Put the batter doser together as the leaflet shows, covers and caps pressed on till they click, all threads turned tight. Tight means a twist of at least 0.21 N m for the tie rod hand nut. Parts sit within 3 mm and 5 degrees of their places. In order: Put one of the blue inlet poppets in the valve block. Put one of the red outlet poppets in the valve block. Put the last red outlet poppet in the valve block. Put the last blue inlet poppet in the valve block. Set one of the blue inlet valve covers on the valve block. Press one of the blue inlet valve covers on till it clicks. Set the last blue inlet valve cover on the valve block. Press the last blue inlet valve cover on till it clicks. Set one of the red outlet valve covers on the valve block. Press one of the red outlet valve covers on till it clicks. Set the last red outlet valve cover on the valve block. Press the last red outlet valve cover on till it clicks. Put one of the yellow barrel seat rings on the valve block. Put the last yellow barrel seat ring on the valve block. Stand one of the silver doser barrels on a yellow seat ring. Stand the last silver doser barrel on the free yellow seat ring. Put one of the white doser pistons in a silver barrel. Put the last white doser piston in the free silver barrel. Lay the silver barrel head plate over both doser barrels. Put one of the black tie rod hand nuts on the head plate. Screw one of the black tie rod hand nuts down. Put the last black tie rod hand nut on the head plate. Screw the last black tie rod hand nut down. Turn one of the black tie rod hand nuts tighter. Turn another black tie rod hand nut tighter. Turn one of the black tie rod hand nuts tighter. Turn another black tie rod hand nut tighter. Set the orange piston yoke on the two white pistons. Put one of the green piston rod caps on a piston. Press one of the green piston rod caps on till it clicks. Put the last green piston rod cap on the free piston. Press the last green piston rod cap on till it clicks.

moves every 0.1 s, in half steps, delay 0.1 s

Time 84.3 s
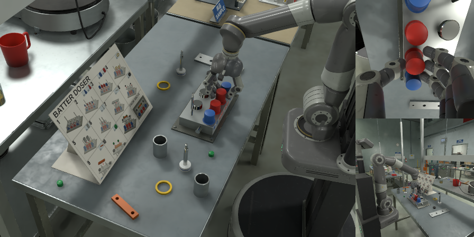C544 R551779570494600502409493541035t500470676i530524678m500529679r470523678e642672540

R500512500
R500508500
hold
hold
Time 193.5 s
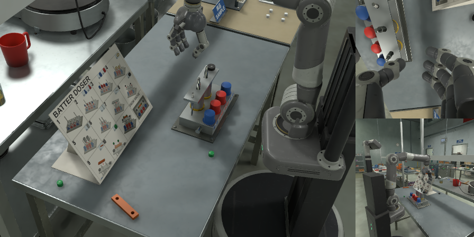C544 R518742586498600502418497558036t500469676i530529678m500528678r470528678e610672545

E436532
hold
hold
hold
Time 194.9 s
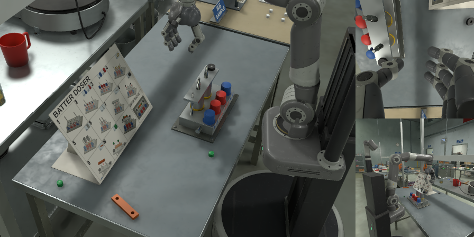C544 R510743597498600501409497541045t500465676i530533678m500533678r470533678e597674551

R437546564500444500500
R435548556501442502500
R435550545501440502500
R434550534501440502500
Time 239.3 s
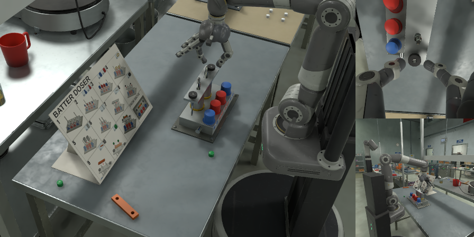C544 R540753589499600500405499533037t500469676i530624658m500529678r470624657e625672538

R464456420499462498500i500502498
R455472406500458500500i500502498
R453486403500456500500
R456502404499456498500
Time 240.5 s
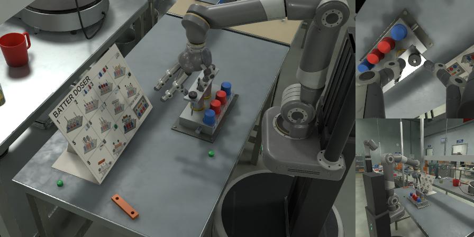C544 R522761550500600500406500465037t500469676i530622659m500529678r470625657e618671540

R501518502
R500510500
hold
hold
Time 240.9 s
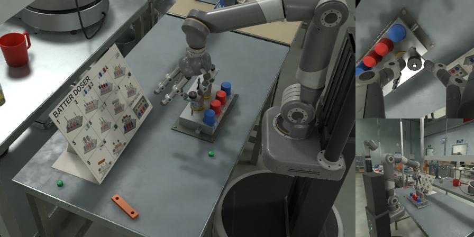C544 R522763550500600500406500465037t500469676i530622659m500529678r470625657e618671540

hold
Rt500505500i500502498m500495500
hold
Rt500505500m500495500
Rt500501500i500503497m500495500
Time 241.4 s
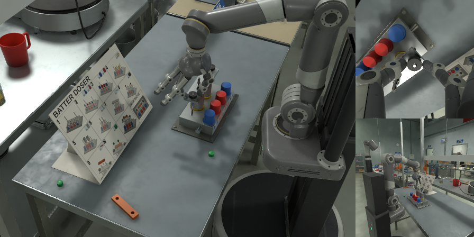C544 R522763550500600500406500465029t500472676i530621660m500525679r470625657e618671540

Rt500507498i500502498m500490497r500498502
Rt500514495i500499501m500480492r500493506
Rt500520492i500495504m500471487
Ri500492506m500472488r500492506
Rt500520493i500491506m500472488r500492506
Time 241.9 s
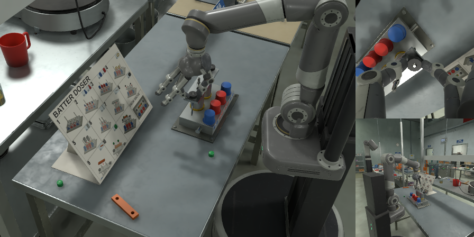C544 R522763550500600500406500466026t500474675i530616664m500523678r470618662e618671540

Ri500492506r500492506
Rt500519493i500492505r500492505
Ri500492505r500492505
R500500500500512500500i500496502r500492505
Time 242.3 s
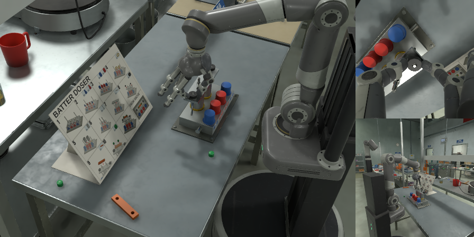C544 R522763550500600500406500466025t500474675i530606671m500523678r470608669e618671540

R500500500500536500500i500495503r500492505
R500500500500554500500i500495502r500492505
R500500500500558500500i500495503r500493504
R500500500500558500500
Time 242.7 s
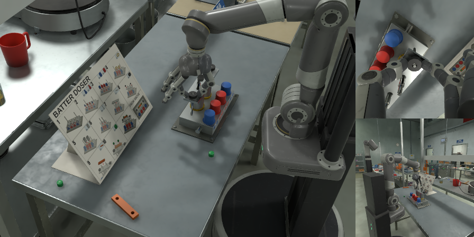C544 R522763550500600500400500500025t500474675i530600674m500523678r470599675e618671540

R500500500500558500500i500496502
R500500500500558500500i500498501
R500500500500558500500
R500500500500558500500i500499500r500499500
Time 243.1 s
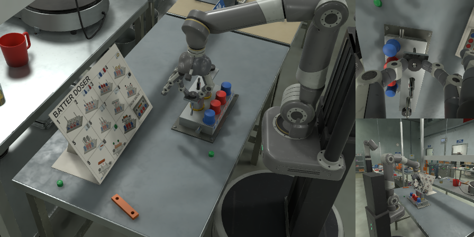C544 R522763550500600501410500544025t500475675i530598675m500523678r470597676e618671539

R500500500498558501500
R500500500498558501500
R500500500500558500500i500498501r500498500
R500500500500558500500
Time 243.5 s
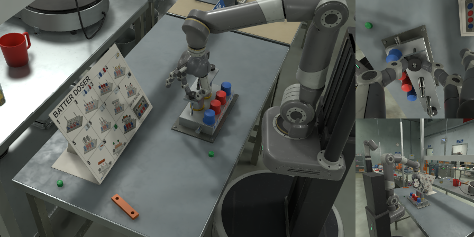C544 R522763550500600500438500579025t500475675i530596676m500523678r470596676e618671539

R500500500500558500500
R500500500499544498500
R500500500499520498500
hold
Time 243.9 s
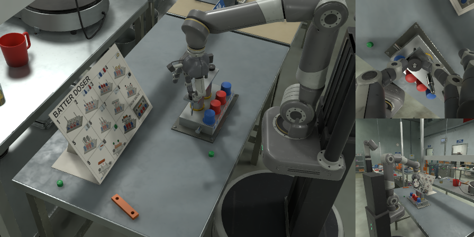C544 R522763550500600500465500594025t500475675i530595677m500523677r470594676e617671539

R500498500
hold
Rt500509497m500485495
Rt500501500m500499500
Rt500498500m500501500
Rt500497500m500502500
Rt500496500m500503500
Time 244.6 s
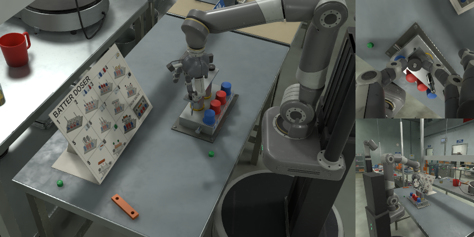C544 R522763550500600500465500594030t500472676i530595677m500525678r470594676e617671539

Ri500502499m500503500r500502499
Rt500499500
Rt500499500i500514492r500513493
Rt500499500i500517490m500501500r500520489
Ri500520487m500501500
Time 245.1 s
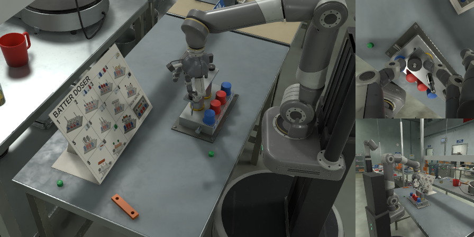C544 R522763550500600500465500594035t500470676i530605671m500528678r470605671e617671539

R500498500500488500500i500516489r500517489
R500498500500466500500i500512491r500511492
R500500500500450500500i500508493r500509493
R500500500500446500500i500505496
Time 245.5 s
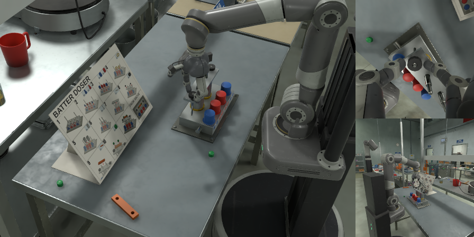C544 R522763550500600500445500583036t500469676i530621660m500529678r470622660e617671539

R500500500500448500500
R500500500500448500500r500501499
R500500500500446500500t500505500m500495500
R500500500500446500500
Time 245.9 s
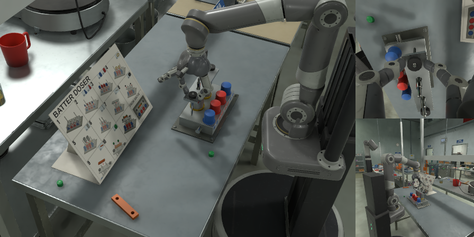C544 R522763550500600500416500554035t500470676i530625657m500528678r470624657e617671540

R500500500500460500500m500495500
R500500500500482500500t500499500m500495500
Rt500511496i500498502m500483494r500497502
Rt500522491i500495505m500467485r500494505
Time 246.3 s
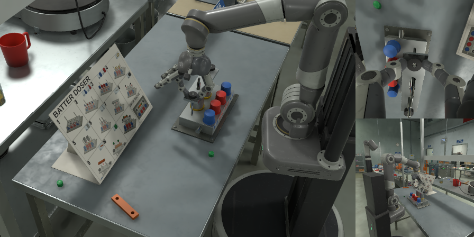C544 R522763550500600500407500537028t500472676i530624657m500523678r470624658e617671540

R502502499500512500500t500532486i500493506m500456475r500493506
R502500499500534500500t500530487i500492507m500458477r500492506
R501500502500550500500t500530487i500492506m500457477r500492506
R501500502500556500500i500492506m500456476r500492506
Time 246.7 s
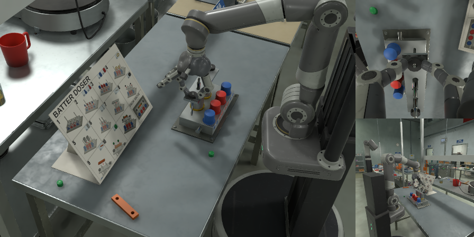C544 R522763550500600500418500557025t500475675i530616664m500522677r470615665e617671540

R501500502500544500500i500493505r500492505
R501500502500520500500i500497502r500492505
Rr500492505
Rr500492505
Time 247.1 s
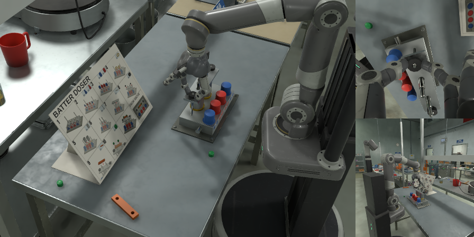C544 R522763550500600500430500571025t500475675i530606672m500522677r470606671e618671539

Rr500492505
R501500502500514500500
R501500502500536500500
R501500502500550500500
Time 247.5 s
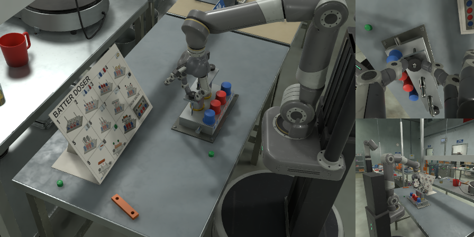C544 R522763550500600500439500579025t500475675i530605672m500522677r470598675e618671539

R500500500500556500500r500500499
R500500500500544500500
R500500500500522500500
Rr500497501
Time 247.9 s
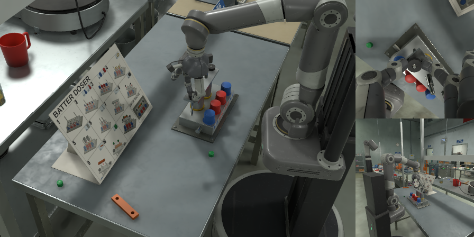C544 R521763550500600501465499594024t500475675i530605672m500522677r470598675e618671539

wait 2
Rt500515495i500501499m500477491r500500501
R503498501t500499500i500501500m500499500r500502499
Rt500498500i500501500m500501500
Rt500497500m500502500
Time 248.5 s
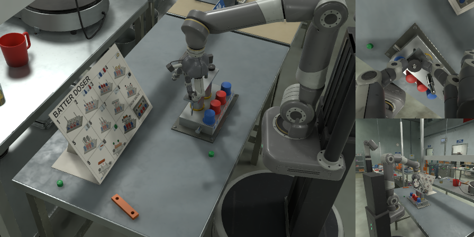C544 R522763550500600501466499594027t500474675i530604673m500524678r470596676e618671539

Rt500497500m500503500
Ri500501499m500503500r500503499
Ri500502499r500502499
Ri500508494m500502500r500512493
Rt500499500i500514490r500516490
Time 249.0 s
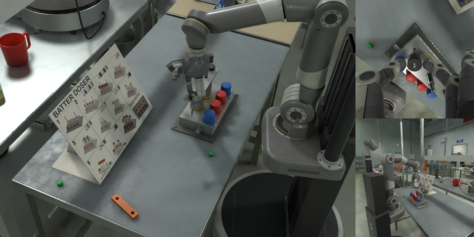C544 R522763550500600500466499594034t500470675i530604673m500527678r470599674e618671539

Ri500510493m500501500r500519488
R500498500500490500500i500512491r500516489
R500498500500476500500i500509492r500510492
R500500500500468500500t500504500i500508493m500495500r500507494
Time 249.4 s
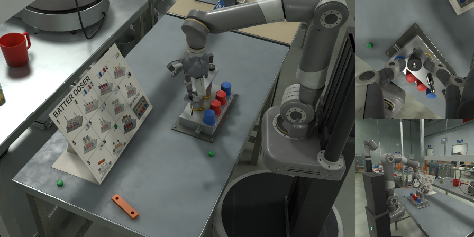C544 R522763550500600500460499592036t500470675i530618663m500528678r470619661e618671539

R500500500499464498500
R502500499499472498500m500495500
R500500500500488500500t500499500m500495500
Rt500510497i500500499m500483494r500498502
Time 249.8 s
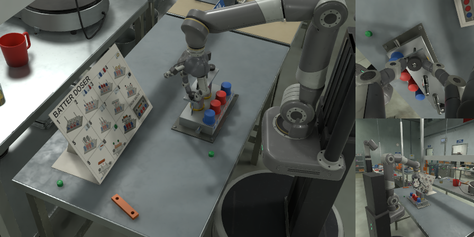C544 R522763550500600500441500581030t500472676i530623659m500525678r470624657e617671539

Rt500521492i500496503m500467485r500493506
R500502500500508500500t500530486i500493506m500456475
R502502499500524500500t500529487i500493506m500458476r500492506
R500500500500534500500t500530487i500494504m500457476r500492506
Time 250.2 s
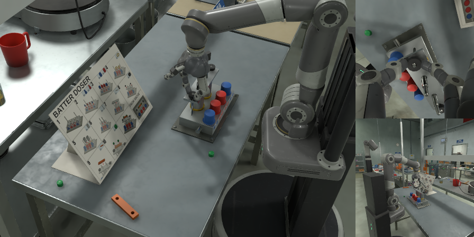C544 R522763550500600500448500585025t500474675i530615665m500522677r470618663e617671539

R500500500500536500500i500495504r500492506
R500500500500528500500i500495503r500492505
R500500500500514500500i500494504r500492505
Rr500492505
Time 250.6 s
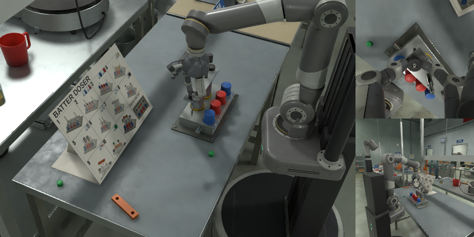C544 R522763550500600500464500593025t500474675i530609669m500522677r470609669e617671539

Ri500495503r500492505
Rr500492505
Rt500515495i500499500m500476491r500498501
Rt500501500i500502499m500499500r500505497
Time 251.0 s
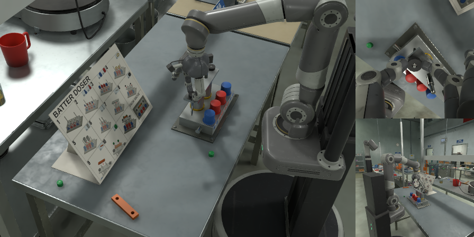C544 R522763550500600501464499593025t500474675i530603673m500522677r470600674e618671539

Rt500498500m500501500r500506496
R500500500t500497500m500502500
Rm500502500
Rt500498500
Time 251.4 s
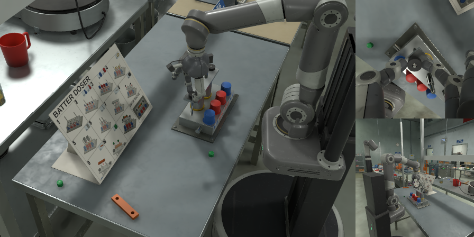C544 R522763550500600500465500594032t500471675i530606671m500526678r470606671e617671539

hold
Rt500500499
Rt500501500i500505497m500502500r500504497
R500498500t500500501i500510493r500511493
R500498500500492500500t500499501m500502500r500515490
R500500500500478500500t500498501i500507494r500513490
R500500500500468500500t500504500i500511490m500495500r500510492
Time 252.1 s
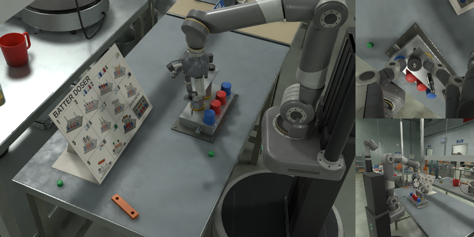C544 R522763550500600500461500592035t500470676i530614666m500528678r470617663e617671539

R500500500500464500500
R500500500500472500500
Rt500499500m500499500
R501500502500498500500t500510497i500499502m500483494r500497503
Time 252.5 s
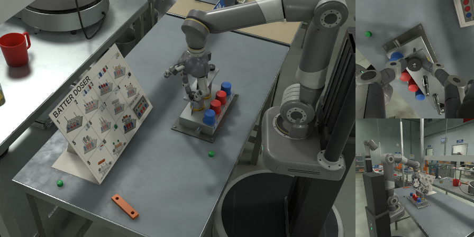C544 R522763550500600500441500581029t500473676i530624657m500525678r470625657e618671539

Rt500521492i500496503m500466485r500494505
R500500500500508500500t500530486i500493506m500456475r500493506
R502500499500524500500i500492506m500457477r500492506
R502500499498534501500t500530487i500492506m500457477r500492506
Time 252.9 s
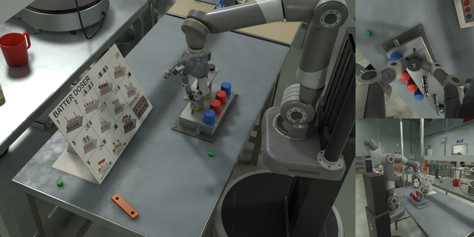C544 R522763550500600501445500584024t500475675i530619661m500522677r470619662e618671539

R500500500498536501500i500492506m500457476r500492506
R500500500500528500500i500492505r500492505
Ri500492505r500492505
R500500500499504498500i500492505r500492505
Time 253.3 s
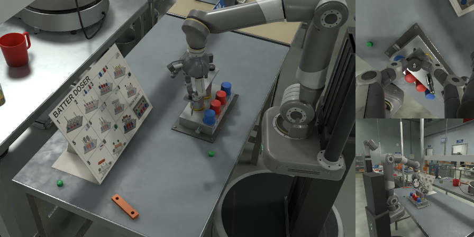C544 R522763550499600500464500593024t500475675i530609668m500522677r470608669e618671539

Ri500492505r500492505
Ri500492504r500492505
Rt500515495i500498501m500476491r500498501
R500498500t500501500i500505497m500499500r500505497
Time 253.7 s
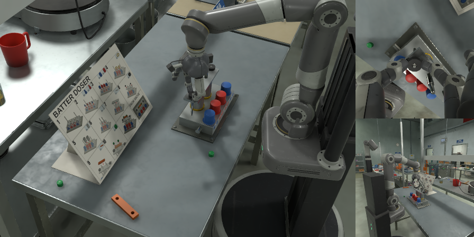C544 R522763550500600500464500593024t500475675i530601673m500522677r470601674e617671539

Rt500499500m500501500r500506496
Rt500497500m500502500
Rt500497499m500502499
R500500500500502500500
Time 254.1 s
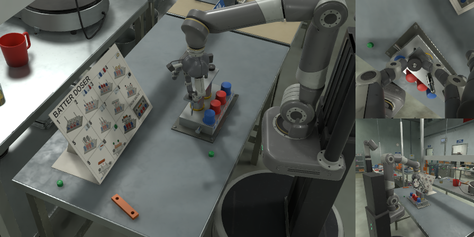C544 R522763550500600500465500594030t500472675i530606670m500525678r470606671e617671539

hold
Rt500501500m500501500
Rt500500501i500504498m500502500r500504497
Rt500499501i500511493m500503501r500511493
R500498500500492500500i500512492r500513491
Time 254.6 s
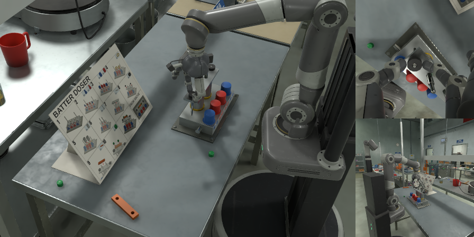C544 R522763550500600500466500594033t500471675i530609669m500527677r470608669e617671539

R500498500500476500500i500512491r500512491
R500500500500466500500t500504500i500509492m500496500r500510492
R500500500500464500500m500495500
R500500500500474500500
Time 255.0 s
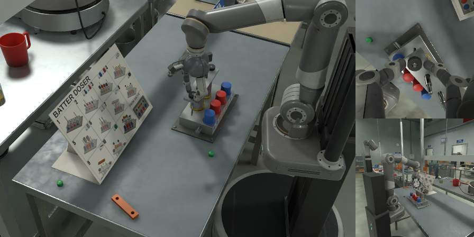C544 R522763550500600500448500586033t500471675i530622659m500527678r470623659e617671539

R501500502500488500500t500500501i500502499m500495500
Rt500509497i500499501m500484494r500498502
Rt500521492i500495504m500468486r500495505
R500502500500510500500t500531486i500493506m500457476r500491507
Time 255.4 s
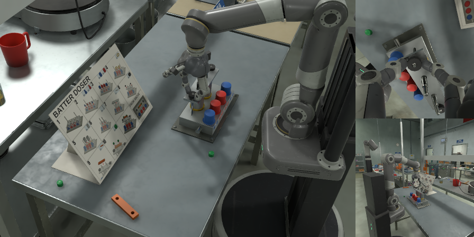C544 R522763550500600500441500580027t500473676i530624657m500523678r470624658e617671539

R500502500500524500500i500492506r500491507
R500500500500532500500t500530487i500492506m500457477r500492506
R500500500500536500500i500492506r500492506
R500500500500528500500i500492505r500492505
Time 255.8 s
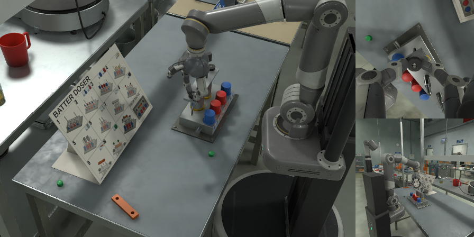C544 R522763550500600500457500590024t500475675i530615665m500522677r470614665e617671539

R500500500500514500500i500492505r500492505
Ri500492505r500492505
Ri500492505r500492505
Ri500492504r500492504
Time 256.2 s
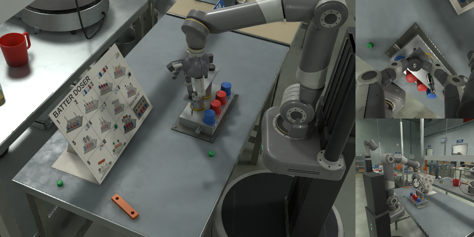C544 R522763550500600500465500594024t500475675i530606670m500522677r470605672e617671539

Rt500515495i500498501m500477491r500498501
Rt500499500i500504497m500499500r500505497
R500498500t500498500m500501500
Rt500497500m500502500
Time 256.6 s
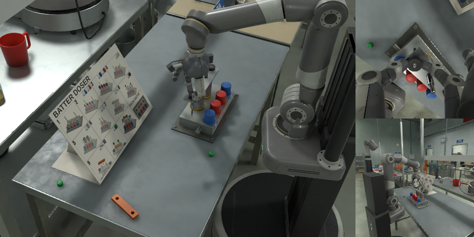C544 R522763550500600500465500594027t500474675i530603672m500524677r470603673e618671539

Rt500498500i500502499m500502500
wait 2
Ri500501499m500501500r500501499
Rt500499500i500509495m500502500r500510493
Rt500498500i500511493r500514490
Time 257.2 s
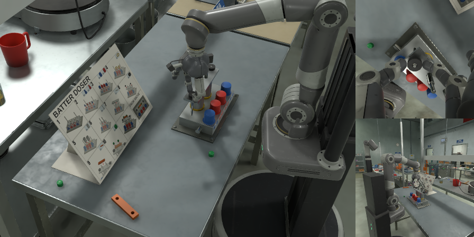C544 R522763550500600500466500594033t500471675i530611667m500527678r470610668e617671539

R500490500i500511493m500502500r500514490e502500490
R500474500i500510492r500511492
R503452507500494500500i500508494r500507495
R507430516500486500500i500506495
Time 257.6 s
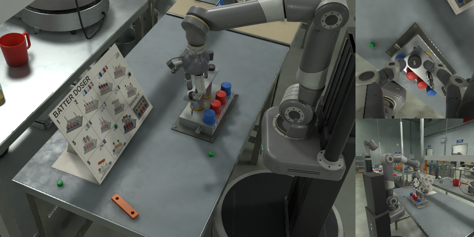C544 R522757550500600500464500593036t500470675i530622660m500528678r470623658e619672538

R517426536500478500500r500501499
R530442566500468500500r500502498
R540464587500462500500i500502498
R546486596499458498500
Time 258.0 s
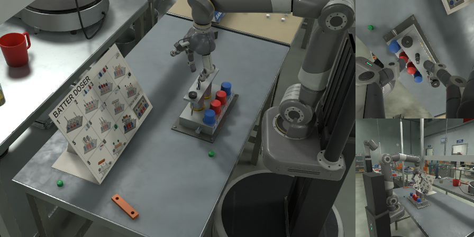C544 R528744563499600500443499582036t500470675i530622660m500528678r470623659e624672536

R546506596501458497500
R544518596501458497500
R540532587502462499500
R533548573502468499500
